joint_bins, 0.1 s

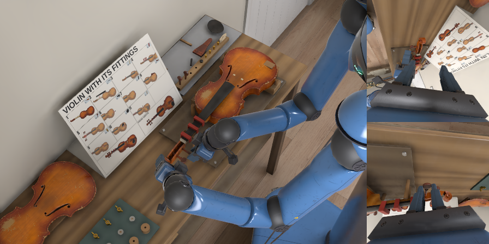R joints -42 12 101 -22 -93 46, 494 45 924, 46 -8 -88, 16 99 0, 20. L joints 18 16 111 54 -109 -101, 536 180 1062, 30 -71 -64, 84 -12 53, 63. Torso joints 720. Base. Camera 309 904 2378, 14 -55 -82, -98 -22 -2

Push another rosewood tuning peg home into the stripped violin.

129 128 127 128 129 127 1 128 128 128 128 128 128 170 128 128 128 128
